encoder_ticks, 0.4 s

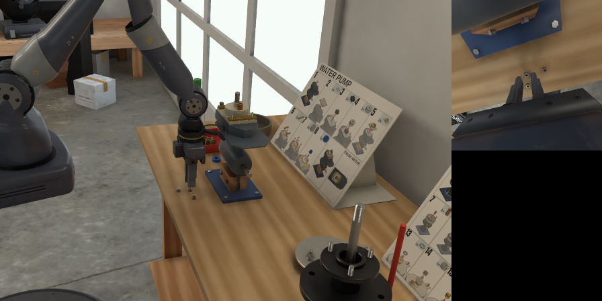R joints 21 50 97 0 34 -8, 448 -146 34, -1 0 -100, -22 -98 0, 19. Torso joints 501. Base. Camera -101 -1210 700, 47 77 -43, 86 -51 4
2282,2612,3154,2046,2431,1958,19,501,0,0,2048

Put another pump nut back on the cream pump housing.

2281,2622,3152,2046,2426,1977,19,501,0,0,2048
